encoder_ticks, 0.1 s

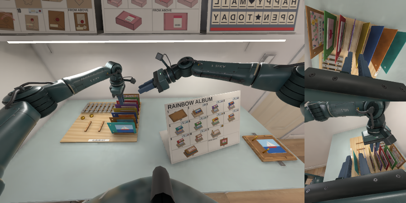R joints 100 24 -102 82 -24 43 -67, 503 81 307, -8 88 -47, 100 9 0, 20. L joints 83 32 -82 66 -98 91 -52, 587 224 158, 2 0 -100, -100 -8 -2, 16. Torso joints 434. Base. Head 4 39. Camera 115 6 553, 77 5 -63, 7 -100 0
3189,2322,882,2977,1771,2539,1280,20,2994,2408,1118,2799,935,3082,1458,16,434,0,0,2048,2092,2492

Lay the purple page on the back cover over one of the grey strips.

3192,2311,877,2974,1766,2532,1291,20,2996,2388,1117,2744,928,3070,1422,16,434,0,0,2048,2092,2490
